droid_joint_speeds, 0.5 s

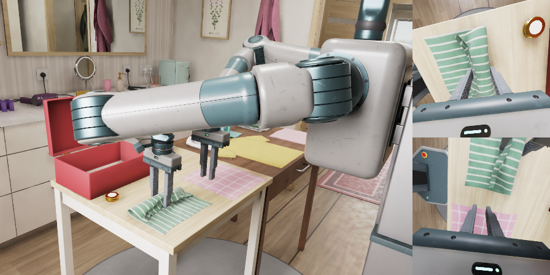R joints 97 13 -120 113 -94 61 8, 479 -6 73, 0 0 -100, 100 2 0, 25. L joints 77 36 -100 108 74 -77 -19, 539 166 21, 0 0 -100, 100 -6 0, 50. Torso joints 736. Base. Camera -111 859 534, 55 -78 -30, -80 -59 7

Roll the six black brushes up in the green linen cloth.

[0.00, -0.02, 0.01, -0.01, 0.03, 0.00, -0.29, 0.80, 0.11, 0.04, 0.03, 0.10, 0.10, -0.06, 0.10, 0.61, 0.000, 0.000, 0.000, 0.000]
